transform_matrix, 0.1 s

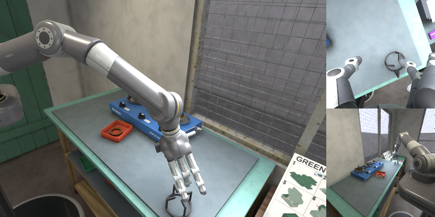R 576 -592 981, 24 -10 -97, -34 -94 1, 105, tips 0 -65 176, 30 124 157, 0 63 178, -30 122 159. Base. Camera 193 -949 1515, 55 68 -48, 79 -61 5
matrix: 0.909 -0.343 0.238 0.576 -0.329 -0.939 -0.098 -0.592 0.257 0.011 -0.966 0.981; gripper: 0.105; thumb: 0.000 -0.065 0.176; index: 0.030 0.124 0.157; middle: 0.000 0.063 0.178; ring: -0.030 0.122 0.159
base: 0.000 0.000 0.000

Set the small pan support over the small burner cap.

matrix: 0.922 -0.310 0.233 0.543 -0.298 -0.951 -0.088 -0.630 0.248 0.012 -0.969 0.969; thumb: 0.000 -0.065 0.175; index: 0.030 0.125 0.157; ring: -0.030 0.125 0.156
